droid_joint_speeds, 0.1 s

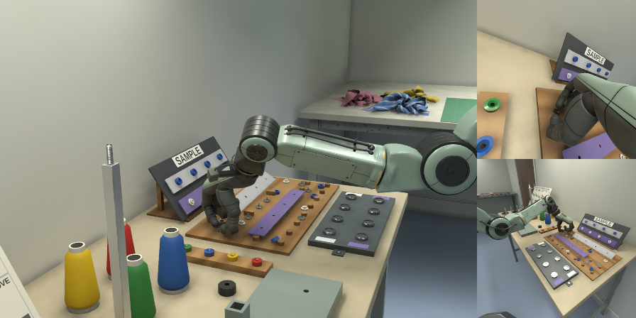R joints -18 39 64 -30 -80 52, 788 136 810, 0 0 -100, 81 -58 0, 9, tips 22 35 129, 24 75 131, 8 52 89, -14 48 80. Torso joints 575. Camera 345 1061 1272, 38 -88 -28, -92 -39 -1

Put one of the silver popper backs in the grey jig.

[0.00, 0.00, 0.00, 0.00, 0.00, 0.00, 0.95, 0.000, 0.000, 0.000, 0.002, -0.017, 0.001, 0.000, 0.000, 0.000, 0.000, 0.000, 0.000, 0.000]
